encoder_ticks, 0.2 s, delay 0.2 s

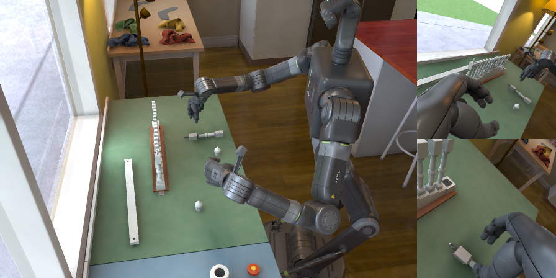R joints 50 23 -49 82 18 -106 97, 549 -216 918, -1 12 -99, 45 -89 -11, 40, tips 15 19 124, 24 74 125, 6 74 125, -10 40 66, -22 39 59. L joints 7 38 24 105 99 -90 17, 373 294 1075, -22 -84 -50, -97 25 0, 30, tips 15 -25 124, 23 -69 125, 6 -69 125, -10 -40 66, -21 -39 59. Torso joints 376. Base. Camera 314 1256 1893, 9 -80 -59, -99 -11 0
2616,2310,1486,2981,2253,844,3152,40,15,19,124,24,74,125,6,74,125,-10,40,66,-22,39,59,2128,2483,2317,3243,3179,1024,2242,30,15,-25,124,23,-69,125,6,-69,125,-10,-40,66,-21,-39,59,376,0,0,2048

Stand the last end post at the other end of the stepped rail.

2639,2191,1437,2741,2172,854,3215,40,15,19,124,24,74,125,6,74,125,-10,40,66,-21,39,58,2128,2483,2318,3244,3179,1024,2242,29,16,-25,124,23,-69,125,5,-69,126,-10,-40,66,-21,-39,60,376,0,0,2048
